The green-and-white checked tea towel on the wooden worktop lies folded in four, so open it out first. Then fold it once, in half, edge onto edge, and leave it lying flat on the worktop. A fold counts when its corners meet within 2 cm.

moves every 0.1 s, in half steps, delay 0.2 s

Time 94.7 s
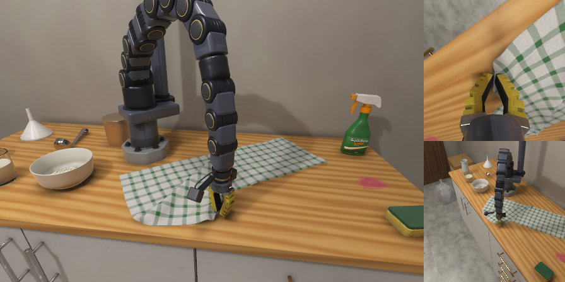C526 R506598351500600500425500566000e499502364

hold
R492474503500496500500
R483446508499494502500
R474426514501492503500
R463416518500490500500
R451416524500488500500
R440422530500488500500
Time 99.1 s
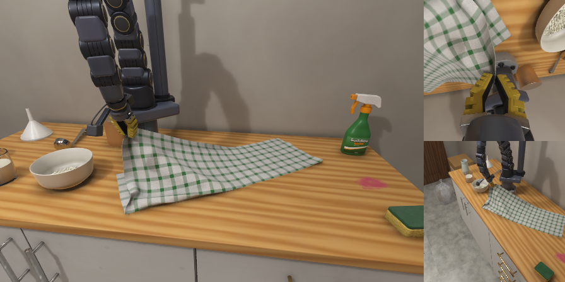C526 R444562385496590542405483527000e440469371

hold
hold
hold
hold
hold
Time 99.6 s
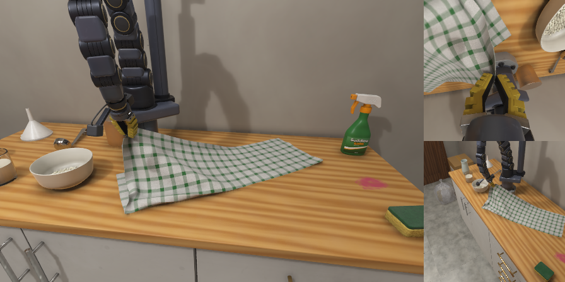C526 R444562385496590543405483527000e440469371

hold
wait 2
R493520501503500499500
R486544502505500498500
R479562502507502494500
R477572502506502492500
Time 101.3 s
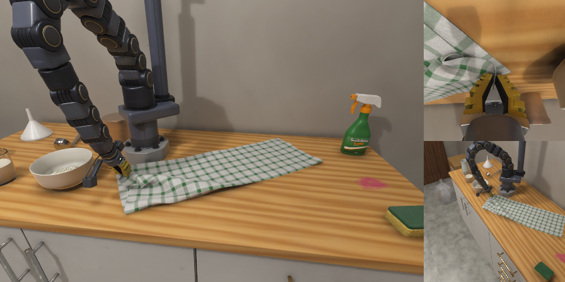C526 R434596388507590543404493529000e426505352

hold
hold
R500500500500500500531
hold
hold
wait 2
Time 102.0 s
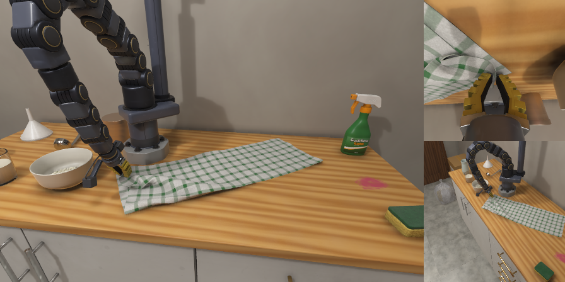C526 R434596387507590543404494529016e426505352

hold
R500500500500500500520
hold
hold
hold
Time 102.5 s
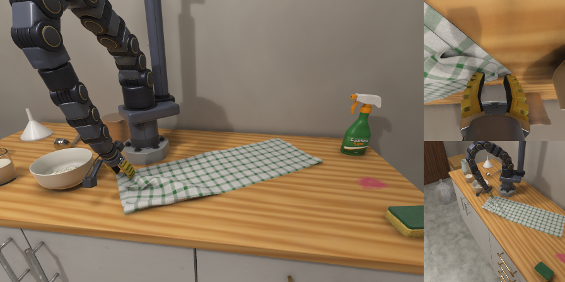C526 R434596387507590543404494529045e426505352

hold
hold
R492502503501500503486
R477504507502498510500
R466504511506498511475
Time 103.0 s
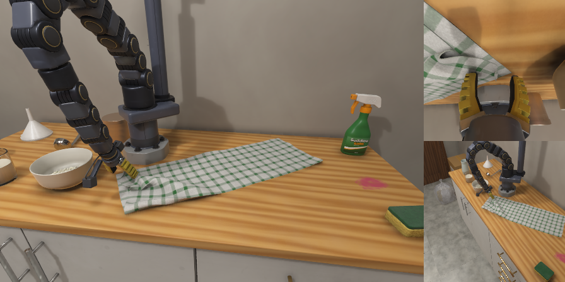C526 R433596387507590543404493529053e426505352

R464502512506498507500
R470482508505500503484
R483444503506500501500
R504432491503506503507
R523452475494516513500
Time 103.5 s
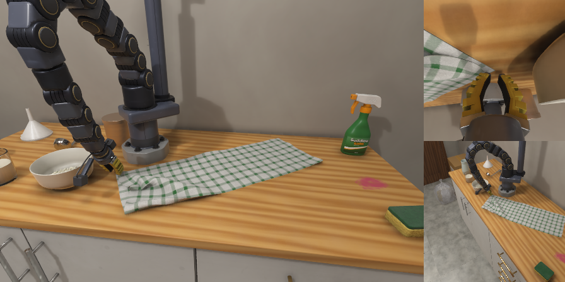C526 R425594390501588547405486527014e424505352

R534474465489522519509
R537486462484526519500
R536492460481528518504
R534494461480530515500
R536496461480530510500
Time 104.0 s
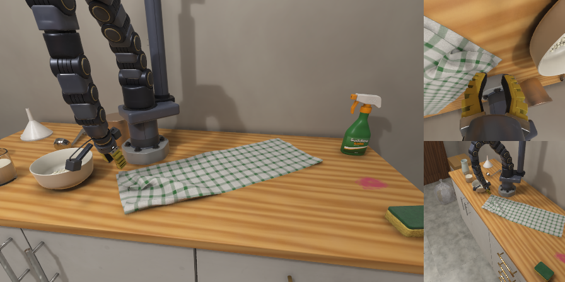C526 R432584382497592539414477545033e433490357

R536498460479530508500
R535500459479530508500
R534504461478530505500
R533508462477530502500
R533512462478530501500
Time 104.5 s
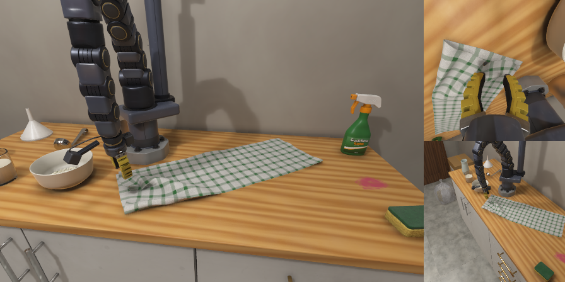C526 R442583371496597522433481572034e445486358

R532514464480528500500
R529514465479528497500
R523510475484520497500
hold
R503502499
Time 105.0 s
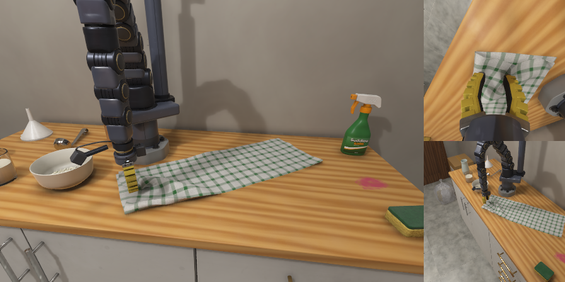C526 R451587361500600503455497589034e451488358

R500500500500500500500
hold
R501510503
R503528503
R503538503498500499500
R504536502
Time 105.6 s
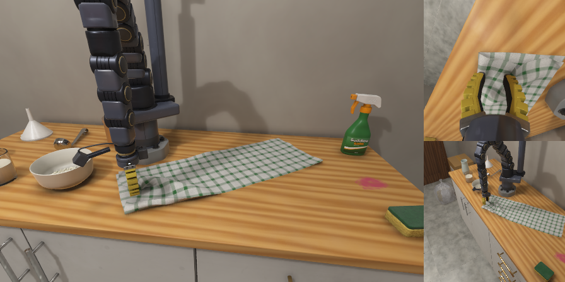C526 R451589361500600501457499590034e452489358

R502524501
R500510500
R500502500
hold
hold
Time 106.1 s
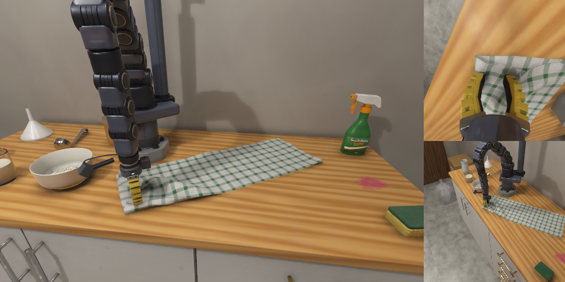C526 R452595361500600500457500590034e451497354

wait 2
R500502500
R500506500
R501510498
R501510498
R500510500
R500510500
R500500500
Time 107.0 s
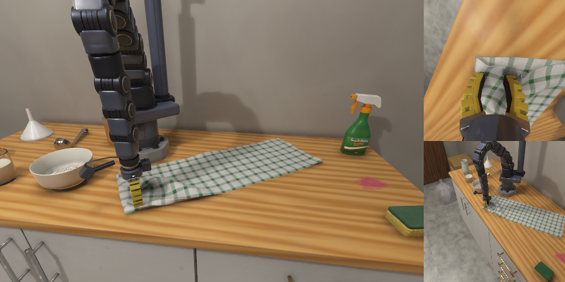C526 R452597361500600501457500590034e452499353

R500496500
hold
hold
hold
hold
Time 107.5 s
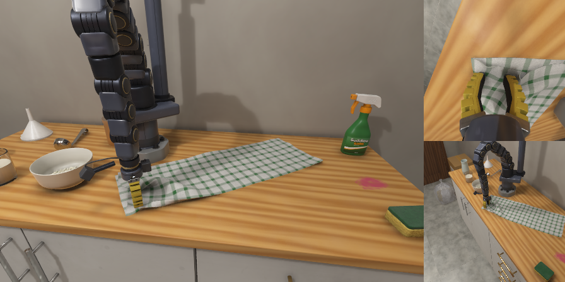C526 R452597361500600500457500590034e451499353

R501500498
R501500498500500500497
R501500498
R502500496500500500492
R503500493
R504500491500500500490
R505500489500500500490
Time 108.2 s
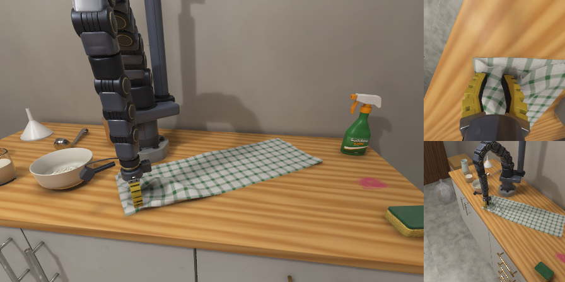C526 R452597360500600500457500590027e452499353

R506502487500500500490
R505502489500500500491
R504500495500500500489
R503500499
R500500500
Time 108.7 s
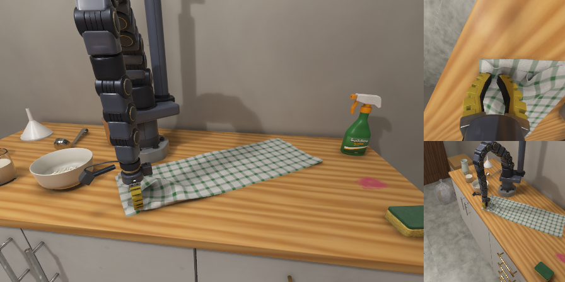C526 R454597357500600500457500590011e453499352

hold
hold
R498488504504504491500
R495470506508510477531
R490464511509514471500
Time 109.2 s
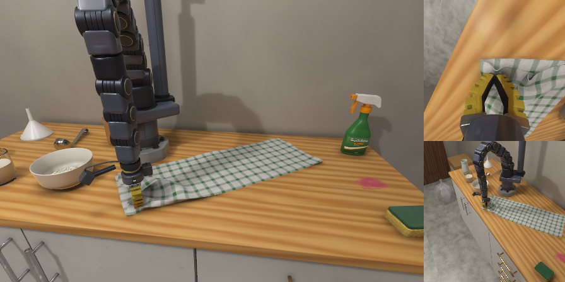C526 R454597357501600501457500590000e453499352

R490470517510516469540
R489480528512516470530
R486484535510514469500
R484494543510514469500
R484506550511514472500
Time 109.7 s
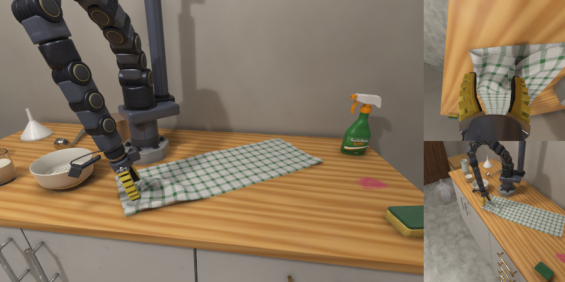C526 R452589363529595508470501595059e427495356

R489516543508512477500
R493522530506508483500
R495516515505504489500
hold
R502502501500500500500
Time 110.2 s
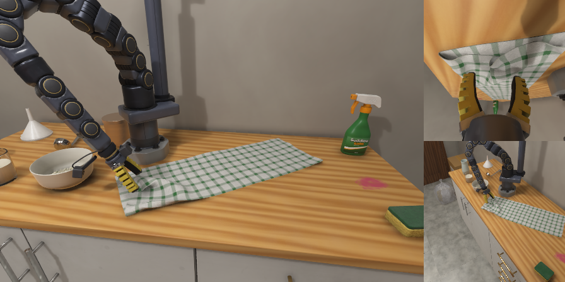C526 R448592372550586510480500598059e401505364

hold
hold
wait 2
R499506502
R499510502
R500512500
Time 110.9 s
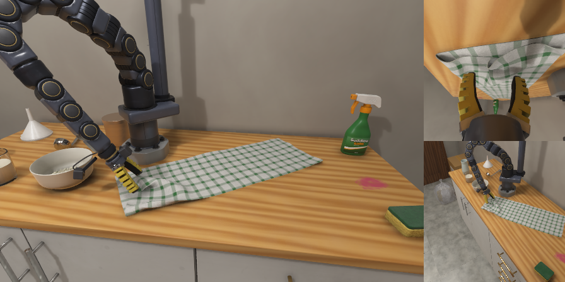C526 R448593373550586510481500598059e400507365

R501512498
R500510500
R498510499
R498512499
R500512500
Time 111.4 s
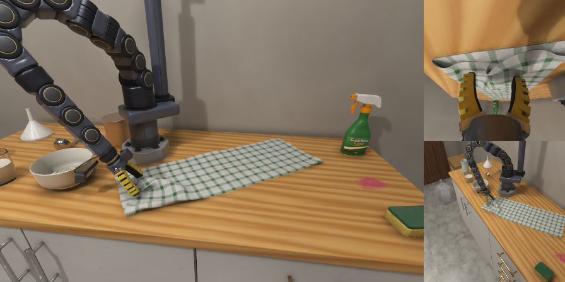C526 R448596373551586510481500598059e399510364

R500512500
R500512500
R500512500
R500500500
hold
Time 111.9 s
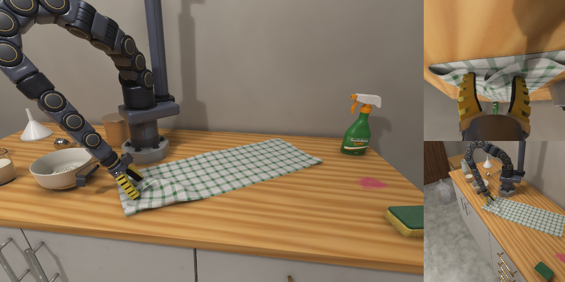C526 R448599373551586510480500598060e399514364

hold
hold
hold
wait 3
R498502499498500499500
hold
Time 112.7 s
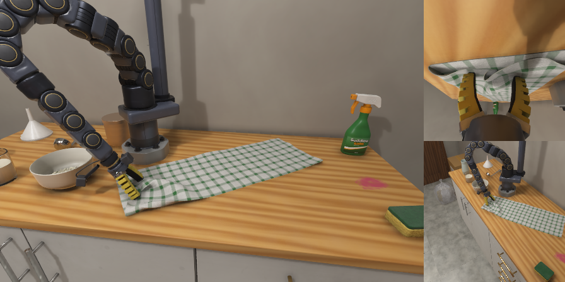C526 R448599373550586510481500598059e399514364

R500502500498500499500
R500500500
hold
hold
hold
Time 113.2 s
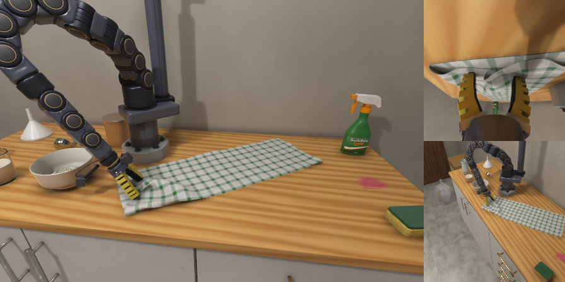C526 R448599373551586508481502598059e398514365

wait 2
R501502498
R501504498
R501504498
R502504496
R503506493497500501503
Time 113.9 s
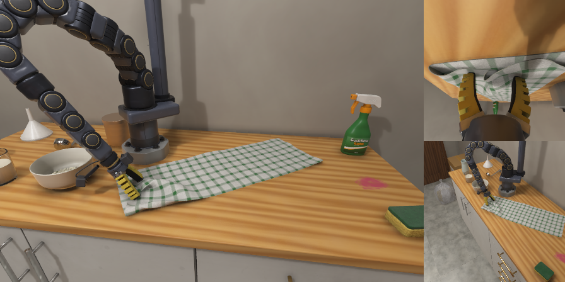C526 R448599373551585509481501598059e398514364

R504506491
R503504493500500500503
R502504492
R502504492
R502506492
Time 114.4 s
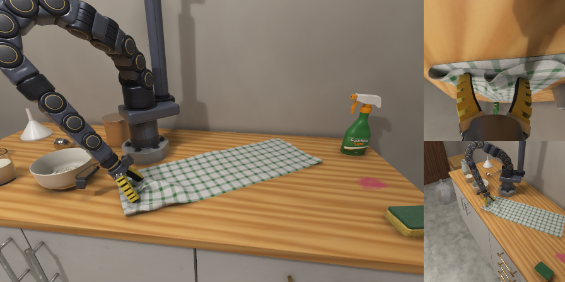C526 R449599371551586509481501598068e399514363

R502506492498500499505
R502506490
R503502493500500500503
hold
hold
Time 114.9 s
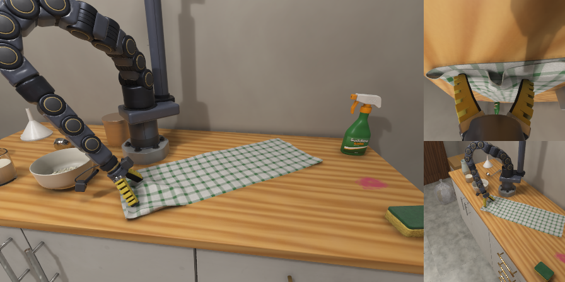C526 R450600369551586508481502598078e400515362

hold
hold
R500504500
R503506499
R503506497
R505506494499500502503
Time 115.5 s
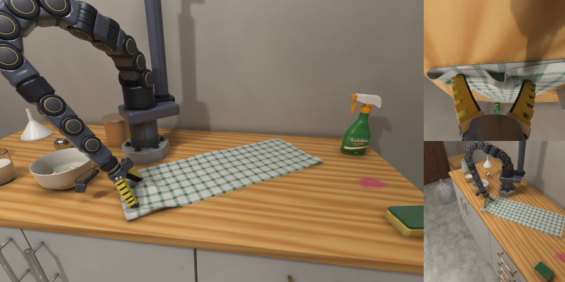C526 R450600369551585509481502598079e400515362

R504508491
R503508493498500499506
hold
R500500500
R500500500500500500500
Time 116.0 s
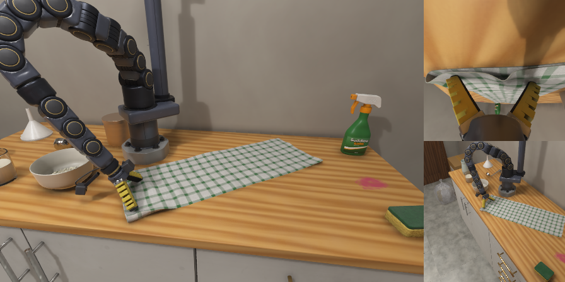C526 R451601368551586508481502598086e402516361

hold
hold
R500476496505494504500
R502448492507488508500
R501428487505484513500
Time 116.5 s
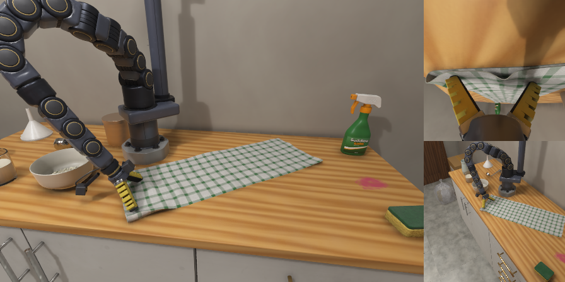C526 R451601367551586509481502598086e402516361

R501418483500482515500
R503416475490482517500
R506418468483484518500
R506426463478486519500
R506434459476488518500
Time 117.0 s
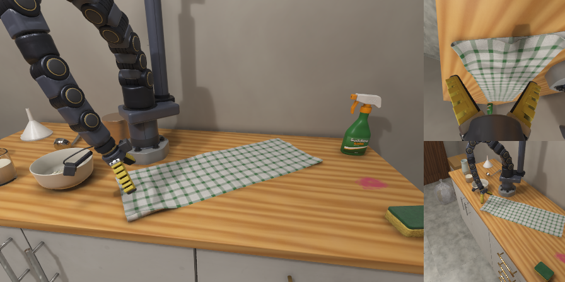C526 R451582363537591515466498594086e418490359

R507436451484486521500
R508436444491486524500
R511442439493486525500
R511452443495486524500
R509464451495488520500
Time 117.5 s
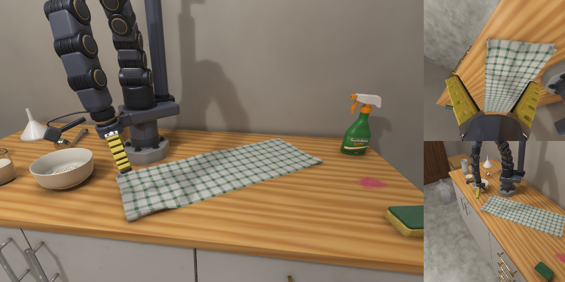C526 R453563351517598503454506588086e439469367

R507476466497492516500
R504486482498496510500
R501496494
hold
hold
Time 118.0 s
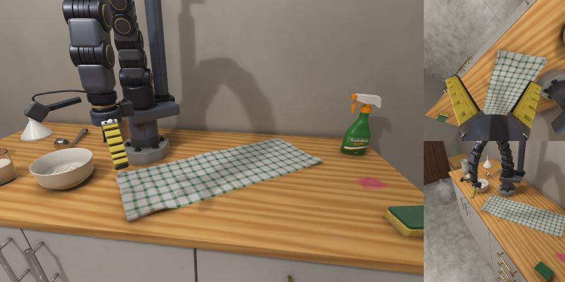C526 R455554340500600500445500584086e454464367

R497516521500490500490
R493530543501478503473
R491540558502472505500
R488546565502468505479
R485550570505468504500
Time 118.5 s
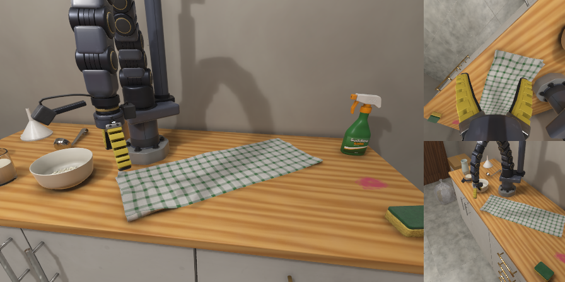C526 R454557344499600500439499579063e453465368

R484550568506468505480
R487546558515472507500
R487542551523478506482
R485540546526480505500
R484542550529482505493
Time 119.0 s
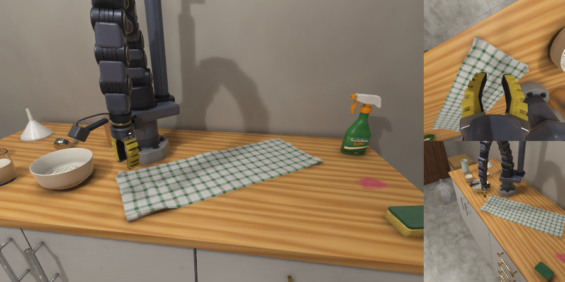C526 R450571362493600506419491558029e455473369

R479546554529482505500
R478548556528482502500
R476550557527482499500
R476548553525484498500
R480540544522490499500
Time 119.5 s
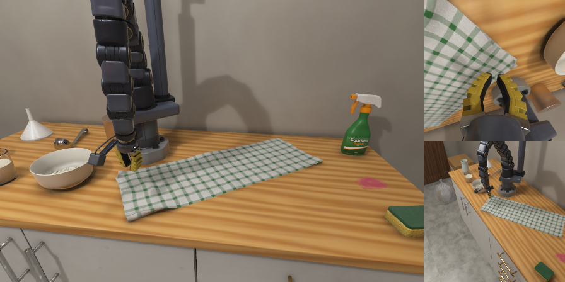C526 R445583377486595530411475538011e456487359

R483528532517494497500
R492516518510496498500
R497504505
hold
hold
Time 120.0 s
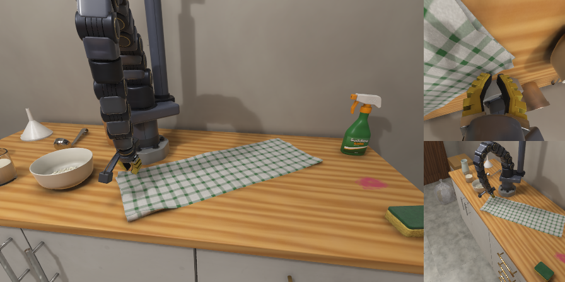C526 R440592387485588545407472524011e453501353

R494514504
R486526507502500496500
R478524510503502493500
R473518510504502491500
R472510507502502490500
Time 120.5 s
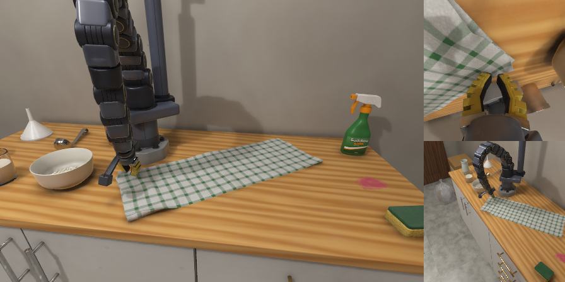C526 R439595388485588545407472524011e451504352

R471504504501504489500
R471500504501504489500
R471500504501502489500
R472500503500502491500
R474500503497502492500
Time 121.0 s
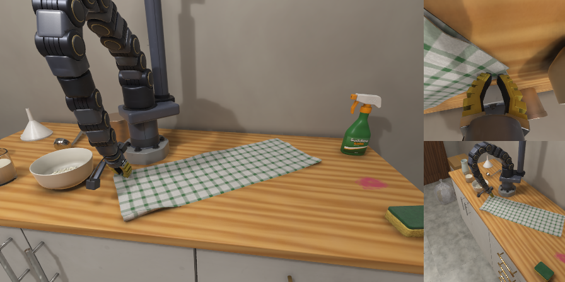C526 R431598390495588548405481526011e435507350

R484500501
hold
hold
hold
R500502500
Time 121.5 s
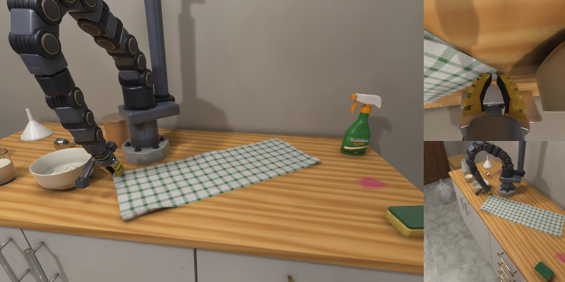C526 R426598390501589546405487527011e425507352

R500504500
R500506500
R500500500
hold
hold
hold
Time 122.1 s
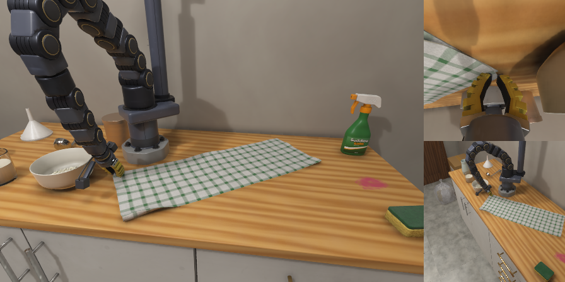C526 R426598390501589546405487527011e425507352

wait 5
R500498500
R500488500
R501478498
R510464487
R520456476
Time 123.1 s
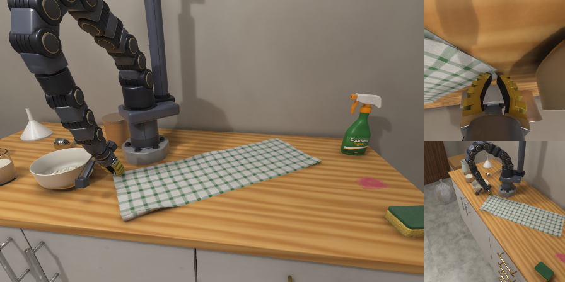C526 R426597390501589546405486527011e425506352

R522460471
R522470471
R514484484
R504496495
hold
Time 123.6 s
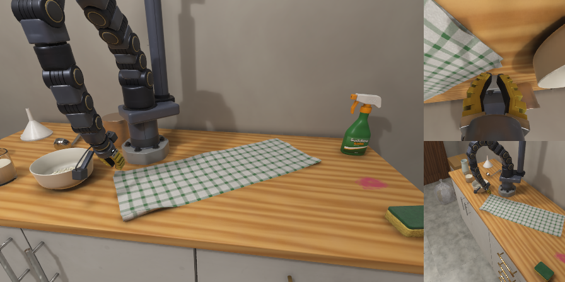C526 R431587384501589546405486527011e429494354

hold
R500500500
R501498498498500499500
R507482490490500498500
R515464478481502498500
R524448463476502500500
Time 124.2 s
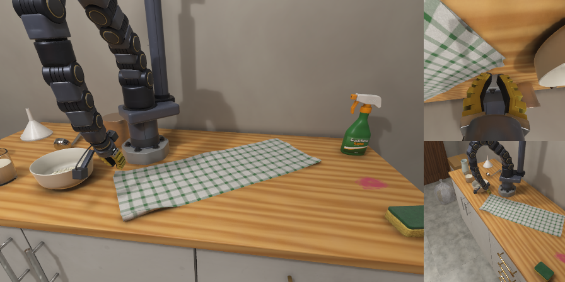C526 R432586383501589545405487527011e429493354

R532436451478500501513
R539432443474500503500
R542434438468500503524
R540438437466500502500
R540444437467500500521
